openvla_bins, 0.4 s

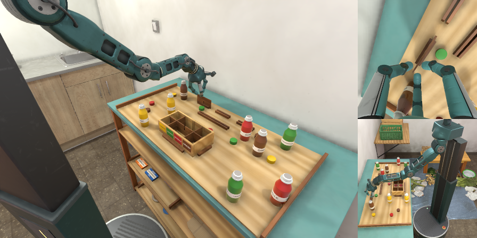R 121 -152 1073, 24 70 67, -74 58 -34, 23, tips 0 -20 152, 17 10 153, -17 10 152. Base. Camera 577, -4 -82 -57

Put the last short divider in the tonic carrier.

128 128 129 128 127 127 40 128 128 128 128 128 128 128 128 128 128 128 128
